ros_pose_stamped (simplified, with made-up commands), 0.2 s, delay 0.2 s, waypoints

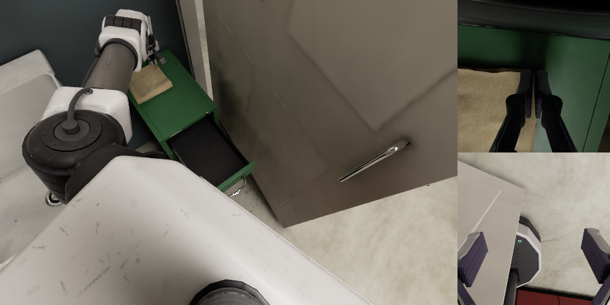R 564 -248 763, 0 0 -100, 0 -100 0, 96. L 508 760 644, 7 23 -97, 97 -23 1, 2. Camera 102 37 1421, 30 23 -93, 60 -80 0
right_pose: {position: {x: 0.5636, y: -0.2476, z: 0.7631}, orientation: {x: 1.000, y: 0.000, z: -0.001, w: 0.001}}
right_gripper: {position: 0.0960}
left_pose: {position: {x: 0.5078, y: 0.7603, z: 0.6439}, orientation: {x: -0.778, y: -0.617, z: -0.099, w: 0.071}}
left_gripper: {position: 0.0017}

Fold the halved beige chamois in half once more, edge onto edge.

right_pose: {position: {x: 0.5635, y: -0.2476, z: 0.7632}, orientation: {x: 1.000, y: 0.000, z: 0.000, w: 0.001}}
left_pose: {position: {x: 0.5076, y: 0.7600, z: 0.6366}, orientation: {x: -0.778, y: -0.617, z: -0.101, w: 0.071}}
left_gripper: {position: 0.0059}
